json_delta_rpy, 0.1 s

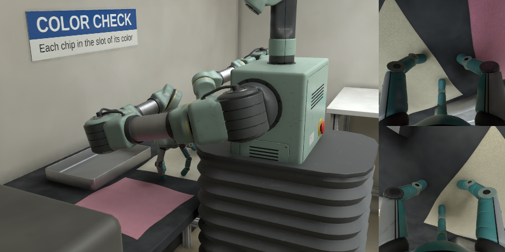R 383 -309 17, -1 -4 -100, 1 100 -4, 69, tips 0 -42 147, 37 21 147, -37 21 146. L 382 -42 17, 0 4 -100, 1 100 4, 69, tips 0 42 147, 37 -21 147, -36 -21 147. Base. Camera -242 976 522, 46 -84 -28, -88 -47 -2

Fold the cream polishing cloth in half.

{"right": {"position": {"x": 0.0, "y": 0.2, "z": -2.0}, "thumb": {"thumb_x": 0.0, "thumb_y": 1.1, "thumb_z": 0.0}, "index": {"index_x": -0.9, "index_y": -0.5, "index_z": 0.2}, "middle": {"middle_x": 0.9, "middle_y": -0.6, "middle_z": 0.2}}, "left": {"position": {"x": -0.1, "y": 0.0, "z": -1.5}, "grip": 0.47, "thumb": {"thumb_x": 0.0, "thumb_y": -1.1, "thumb_z": 0.0}, "index": {"index_x": -1.0, "index_y": 0.8, "index_z": -0.1}}}
